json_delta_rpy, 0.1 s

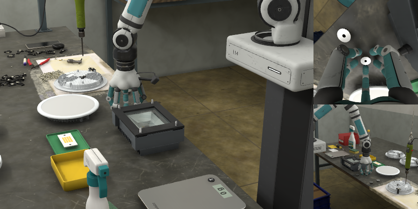R 435 -273 15, 0 0 -100, 100 -7 0, 42, tips 0 -29 146, 28 -9 146, 17 24 146, -17 23 146, -28 -9 146. Camera 1080 1187 716, -42 -82 -39, -89 46 0

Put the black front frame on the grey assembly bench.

{"arm": {"position": {"x": 0.1, "y": 0.1, "z": 5.1}}}
